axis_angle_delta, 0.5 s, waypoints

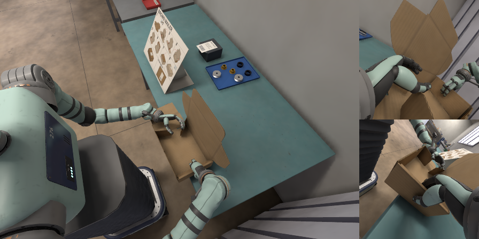R 435 -126 825, 1 4 -100, -1 100 4, 15, tips 13 36 103, 17 64 105, 3 65 104. L 433 81 860, 2 -100 -4, -98 -1 -19, 39, tips 16 -16 104, 18 -67 105, 4 -67 105. Base. Camera 323 -265 1589, 17 47 -87, 92 -39 -3

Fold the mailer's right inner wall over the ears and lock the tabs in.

right position: 0.0 -0.1 -1.0; rotation: -1.00 0.03 0.00 12.1; gripper: 0.2; thumb: 0.3 2.2 -1.2; index: 0.0 -1.6 -0.3; middle: 0.0 -0.6 0.0
left position: -0.1 0.1 -0.3; rotation: -0.65 0.75 -0.12 0.2; gripper: 4.2; thumb: -0.4 0.3 0.0; index: 0.0 0.0 0.0; middle: -0.1 0.0 0.0
